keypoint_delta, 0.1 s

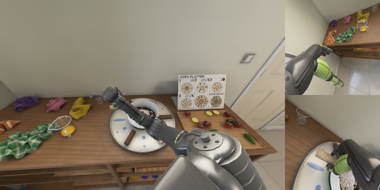R -173 466 481, -2 100 5, 1 -5 100, 16, tips 15 23 124, 15 66 125, 7 43 69, -10 41 61, -21 40 55. L -510 146 -161, 0 100 0, 64 0 -77, 96, tips 15 12 123, 21 -106 124, 4 -106 125, -13 -107 122, -28 -104 102. Base. Head -40 37. Camera 614, 0 60 80, 100 0 0

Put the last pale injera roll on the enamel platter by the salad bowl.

R484546499506498503504502474t500504499i500497500m500500500r500500500l500500500 L500500500 B500500500
